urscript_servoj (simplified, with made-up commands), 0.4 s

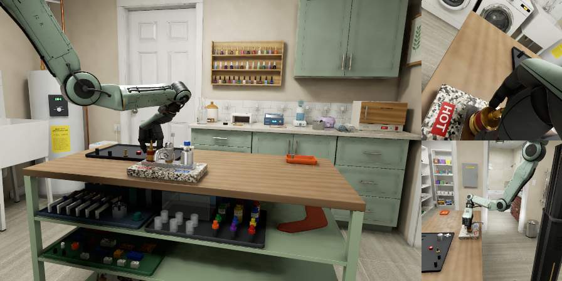R joints 28 22 74 35 -110 -109, 533 -125 914, 1 0 -100, 2 100 0, 26, tips 20 25 149, 20 88 150, 7 53 90, -13 48 79. Torso joints 796. Base. Camera -340 -804 1143, 89 42 -17, 43 -90 2
servoj([0.4900, 0.3814, 1.2859, 0.6146, -1.9180, -1.8980])
rq_move(197)
set_thumb([0.020, 0.025, 0.149])
set_index([0.020, 0.088, 0.150])
set_middle([0.007, 0.053, 0.090])
set_ring([-0.013, 0.048, 0.079])
set_torso([0.796])
set_base([0.000, 0.000, 0.0000])

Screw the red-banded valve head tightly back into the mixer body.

servoj([0.4915, 0.3767, 1.2932, 0.6161, -1.9170, -1.8889])
rq_move(216)
set_thumb([0.019, 0.032, 0.149])
set_index([0.020, 0.083, 0.150])
set_middle([0.008, 0.053, 0.090])
set_ring([-0.013, 0.049, 0.079])
set_base([0.000, 0.000, -0.0005])
